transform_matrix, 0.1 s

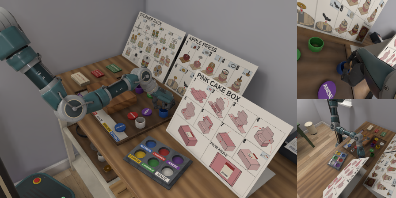R 489 -545 41, 0 -1 -100, 58 -82 0, 8, tips 18 30 107, 18 61 108, 6 45 66, -10 42 59, -22 40 54. Base. Camera -353 -976 812, 68 42 -60, 53 -85 1
matrix: 0.818 0.576 -0.005 0.489 0.576 -0.818 -0.005 -0.545 -0.007 0.002 -1.000 0.041; gripper: 0.008; thumb: 0.018 0.030 0.107; index: 0.018 0.061 0.108; middle: 0.006 0.045 0.066; ring: -0.010 0.042 0.059; little: -0.022 0.040 0.054
base: 0.000 0.000 0.000

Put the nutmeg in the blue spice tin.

matrix: 0.818 0.575 -0.004 0.489 0.575 -0.818 -0.006 -0.544 -0.006 0.002 -1.000 0.038; gripper: 0.004; thumb: 0.018 0.032 0.106; index: 0.019 0.058 0.107; little: -0.021 0.040 0.054
